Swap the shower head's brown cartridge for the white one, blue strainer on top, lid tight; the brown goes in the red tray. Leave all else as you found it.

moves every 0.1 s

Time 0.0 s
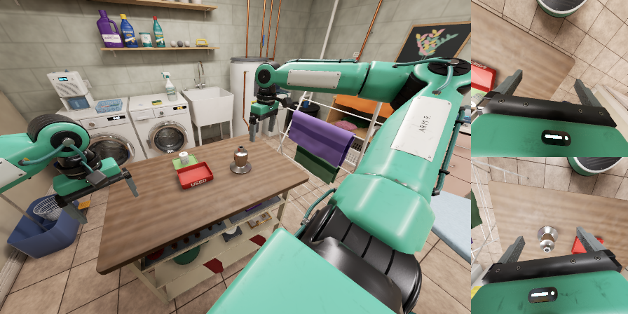C536 R525576390501600501429501430110e602520338 L413591316500600500429500429110e365555238

R500499498 L500499498
B501501497
B504503488
B509506475
B513509463
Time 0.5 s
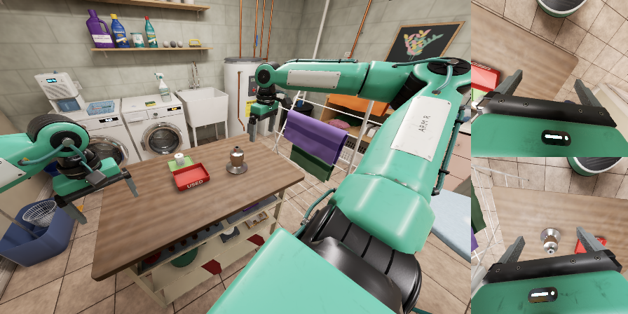C536 R524576390500600501429501430110e601520339 L413591316500600500429500429110e366555236

L499500500 B517512452
B520514442
B524516433
B526517427
B528518422
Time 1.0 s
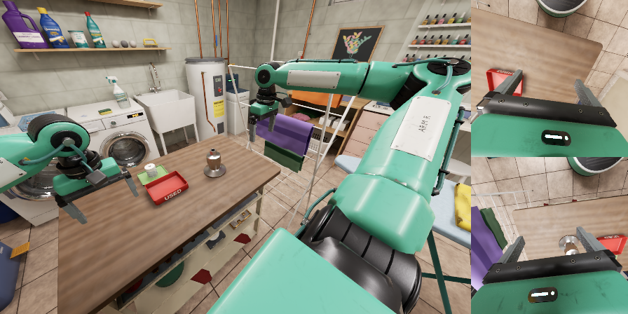C536 R525576390500600500429501430110e600520340 L413591316500600500429500429110e367555234

B529519420
B529519420
B528518421
B526517425
B524516431
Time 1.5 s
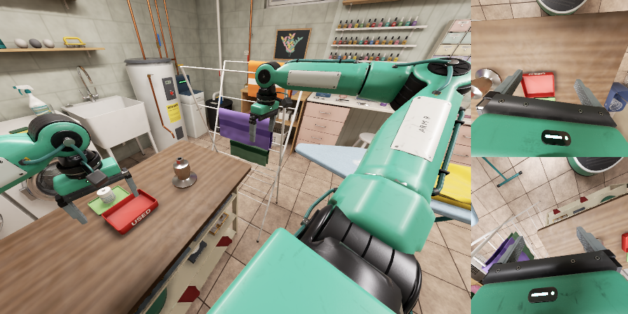C536 R525576390500600500429501430110e601520340 L413591316500600500429500429110e367555235

B521515439
B518513448
B514510459
B510507471
B506504483
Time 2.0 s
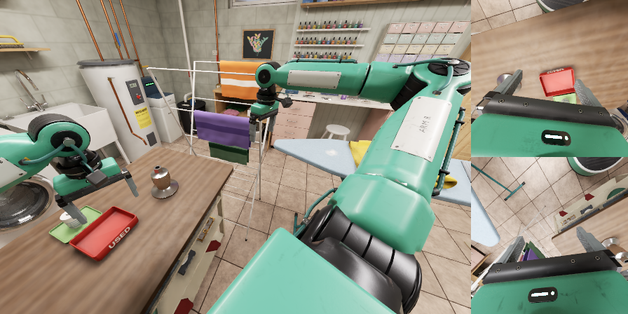C536 R525576390500600500429501430110e602520338 L413591316500600500429500429110e366555237

hold
hold
hold
hold
R500500499500501501500
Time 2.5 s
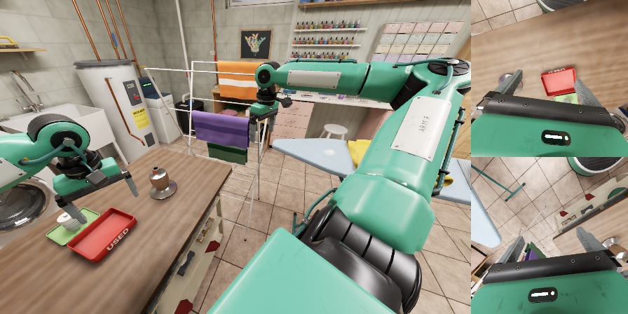C536 R525576390500600501429501430110e602520338 L413591316500600500429500429110e365555238

R502501501500503502500
R503502502499506503500
R504503503498508504500
R504506504498510505500e506517504
R505508506497512506500e509523504
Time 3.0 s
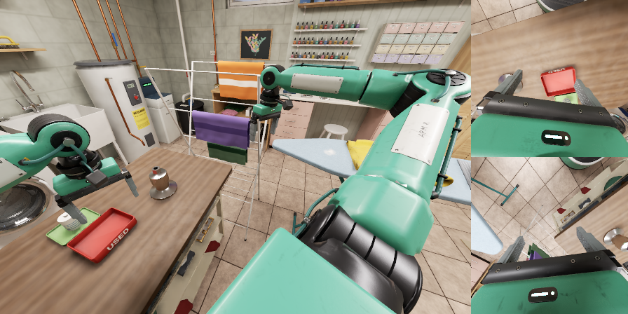C536 R526579392493600498420493440110e605525338 L413591316500600500429500429110e366555238

R504510507496514507500e509525504
R502513507495516508500e508528505
R500515508494518509500e507531506
R497517508493518509500e505536508
R492519508491519510500e502539510
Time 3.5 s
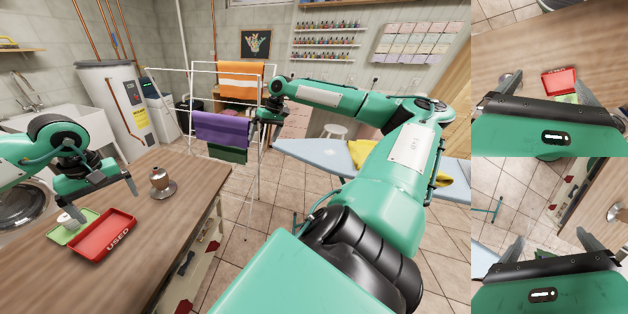C536 R526587397476597492409475468110e609540340 L413591316500600500429500429110e365554238

R487521508490519510500e499543512
R481522508488519509500e494546515
R474523506487519509500e488545518
R466523505486518508500e484547519
R459520504485517507500e477544522
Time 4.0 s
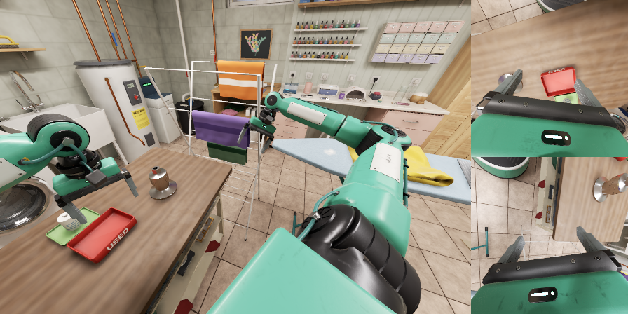C536 R513599401456588482410457508110e606562347 L413591316500600500429500429110e365555238

R451516502484516507500e470539523
R443513500484515505500e462538525
R437510497484513503500e456532526
R433505493484511502500e453523525
R429500489485510500500e448516525
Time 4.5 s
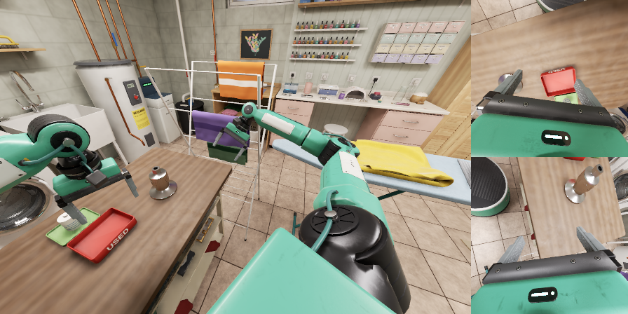C536 R482605400445577469419459542110e587578359 L413591316500600500429500429110e365555238

R428497486486509497500e444509524
R427495482487509494500e441502522
R429495477488508492500e440497519
R433497473490507488500e438491516
R438500471492507485500e439482513
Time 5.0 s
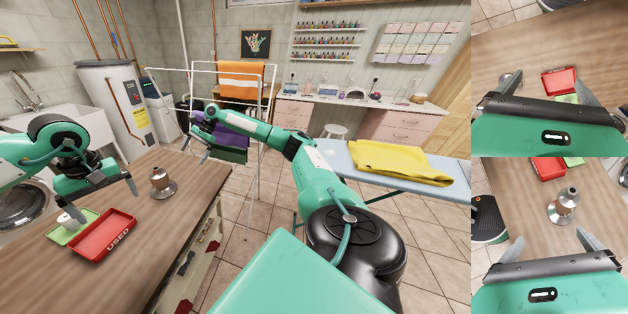C536 R445604390452578460422483560110e557579370 L413591316500600500429500429110e366555238

R444501471494508482500e440476509
R451502473497508481500e442471505
R458501476501509480500e444469501
R464500480504510481500e448468498
R470497484506511482500e451465494
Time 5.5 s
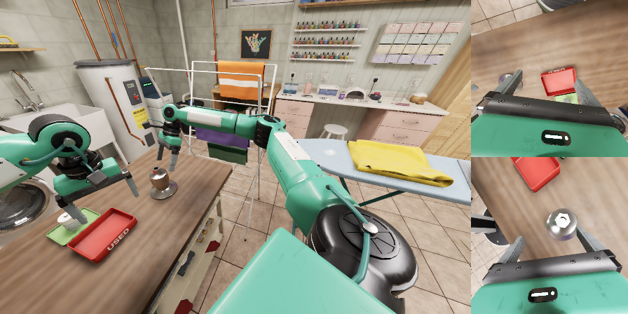C536 R422606379474590465432509573110e528564372 L413591316500600500429500429110e366555238

R476494489508511483500e456465491
R480491493510512485500e460466489
R484489496511512487500e466466487
R487488499511511489500e469469486
R490487502510510491500e474473486
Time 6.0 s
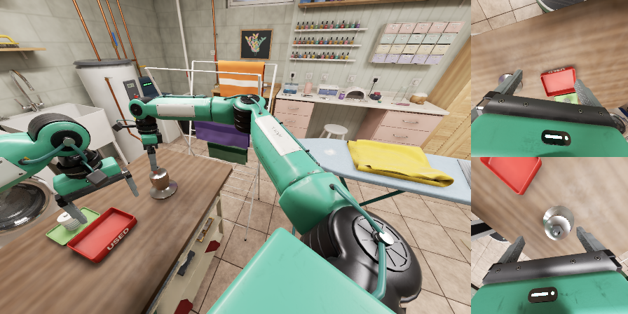C536 R413601377492599485452510587110e510545367 L414591316500600500429500429110e366554238

R492487503510509493500e477477487
R494487503509509494500e481481488
R496489502508507496500e484485490
R497491502506505497500e488489491
R498493501504503498500e490493493
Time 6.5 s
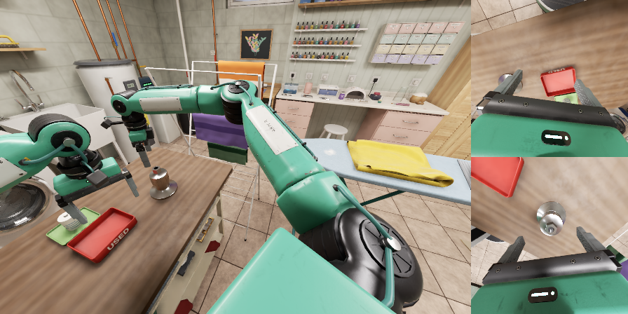C536 R410595379500600499464501593110e502534362 L414591316500600500429500429110e366554238

R500495501502502499500
hold
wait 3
R500499498
hold
R501498497
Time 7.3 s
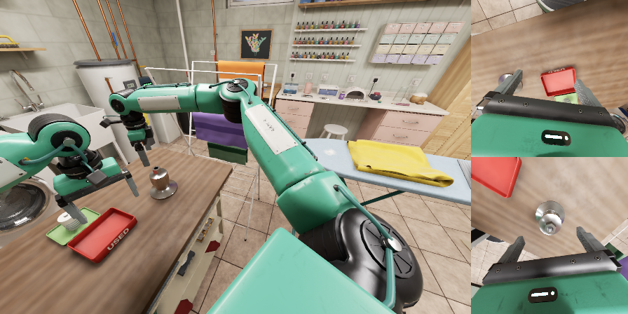C536 R410595380500600500465500594110e501533361 L414591316500600500429500429110e366554238

hold
hold
hold
R500500499
hold
R501500499
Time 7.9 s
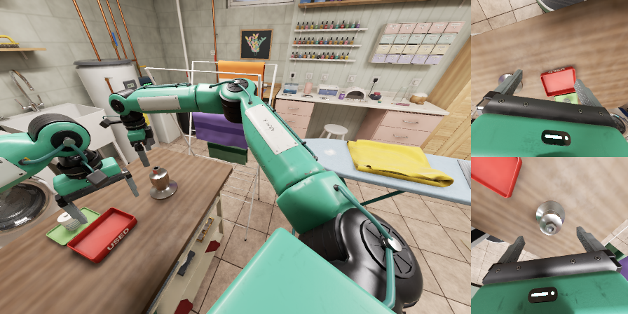C536 R410595379500600500465500594110e501533361 L414591316500600500429500429110e366554238

R501500499500500500497
hold
R500501499
R500501499
R501501499500499500497 L503500499500500499500
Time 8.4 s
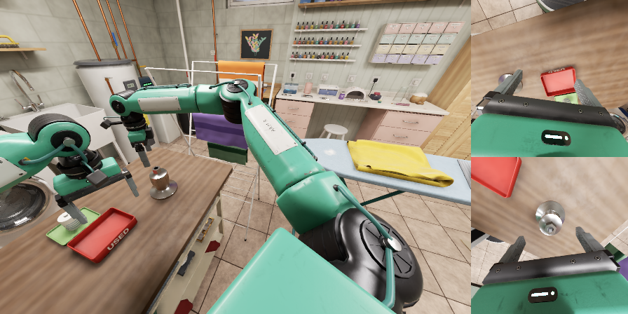C536 R410596379500600500465500594104e501534361 L414591316500600500429500429110e366554238

R501501499 L515503503503500493500
R501501498 L531506507505499486500
R500502498 L548509512508498478500
R500502499500500500497 L560508516510497472500
L566504519511495467500
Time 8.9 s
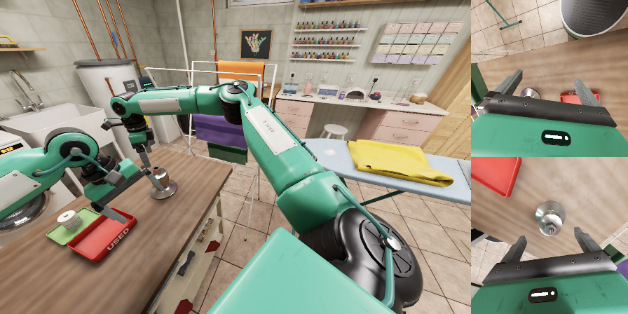C536 R410597379500600499464501593101e501534361 L435594322534593513437532429110e367566240

R501501499 L567497521510492463500
L564489524510488460500
R501501499 L559481526509484458500
R500501499501499500500 L547476529506479458500
R500501499501499500497 L534475529504478460500e519550496
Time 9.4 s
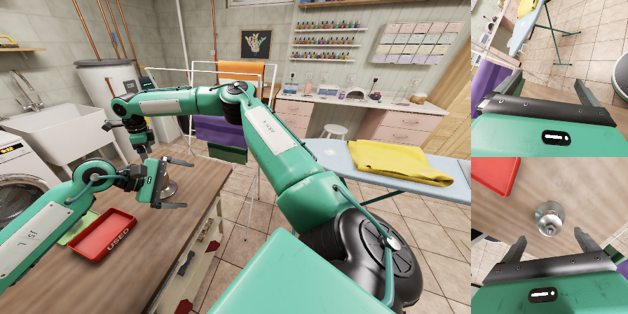C536 R410598380500600500463500593101e501535361 L464587336578548540496568427110e375595242

L518482519503485474500e504517495
L506492507e488482495
Le481463496
Le483461496
L500499498500500500500e486461497
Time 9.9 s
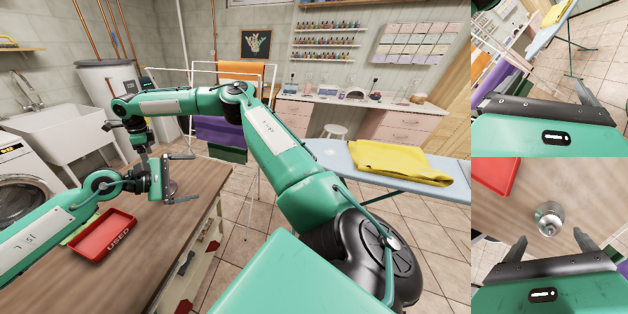C536 R410598380500600500463500593098e501535362 L467584340581534548513569429110e371588240

L500499499e490463499
Le492464499
L500499499500500499500e495466500
L499493509499491489500e496484497
L497487523499479475500e500504499
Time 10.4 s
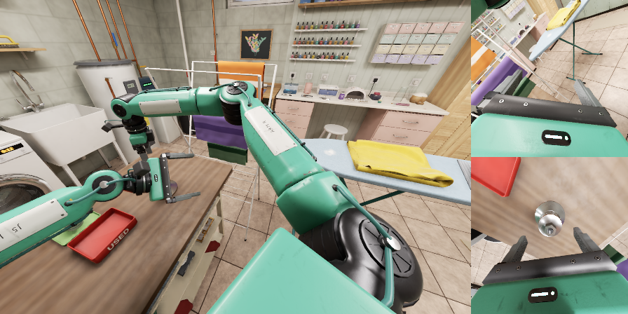C536 R410598380500600500463500593098e501535362 L466583343579526555527566430110e366570239

R501500499 L489489532497470467500
L477494533496467467500
L464503529495464469500e503474507
L454516524493462472500e505485509
L447529516490461476500
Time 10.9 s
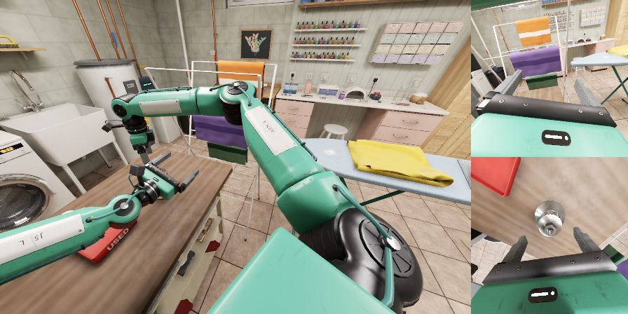C536 R410598380500600500463500593098e501535362 L449585358537498593589528465110e368562241

L444536506489462479500
R500499498 L446542495488464483500
L449545488488466487500
L456547486489470491500
L463549489490476493493
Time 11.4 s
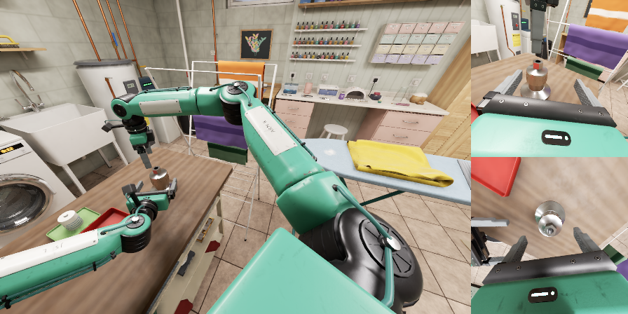C536 R410598380500600500463500593098e501535362 L423608355480515597598502520108e369569243

L473548500493484496500e509525508
L483545512497491498497
L491538518
L495532517
L496519511
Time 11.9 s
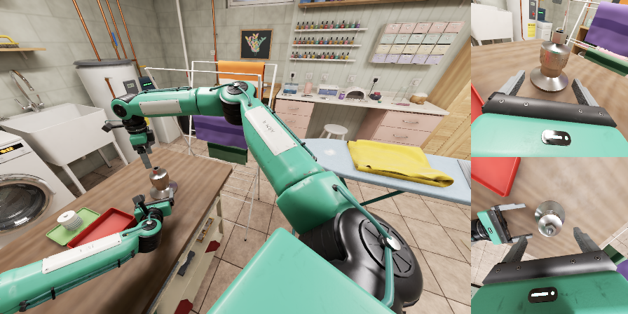C536 R410599379500600500463500593098e501535361 L416629362470520593595500531100e374582247

L499508503
L500500499
hold
hold
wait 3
L501498498
